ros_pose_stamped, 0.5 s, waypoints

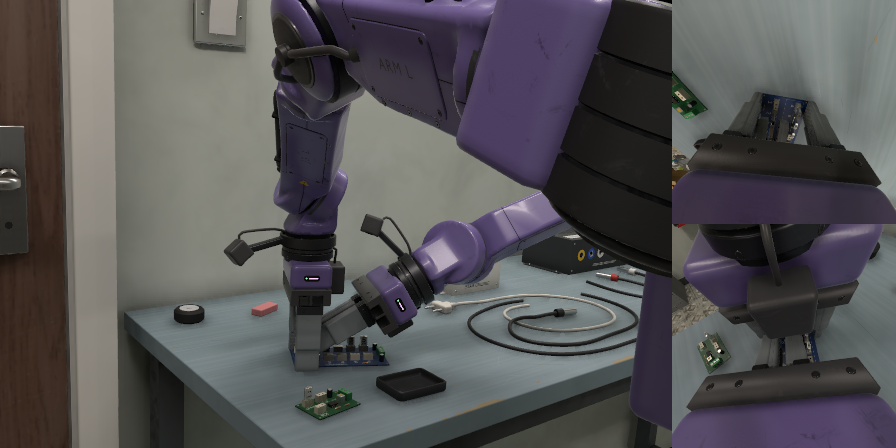R 593 58 833, 37 77 -53, 90 -43 -1, 12. L 610 67 812, 0 0 -100, 90 -43 0, 59. Camera -65 513 1125, 80 -58 -18, -58 -81 5
right_pose: {position: {x: 0.5932, y: 0.0576, z: 0.8331}, orientation: {x: -0.740, y: -0.464, z: -0.411, w: 0.261}}
right_gripper: {position: 0.0115}
left_pose: {position: {x: 0.6096, y: 0.0666, z: 0.8120}, orientation: {x: -0.846, y: -0.534, z: -0.002, w: 0.001}}
left_gripper: {position: 0.0590}

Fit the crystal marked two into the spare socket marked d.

right_pose: {position: {x: 0.5938, y: 0.0587, z: 0.8326}, orientation: {x: -0.741, y: -0.464, z: -0.410, w: 0.262}}
right_gripper: {position: 0.0000}
left_pose: {position: {x: 0.6100, y: 0.0666, z: 0.8069}, orientation: {x: -0.846, y: -0.534, z: -0.003, w: 0.000}}
left_gripper: {position: 0.0492}
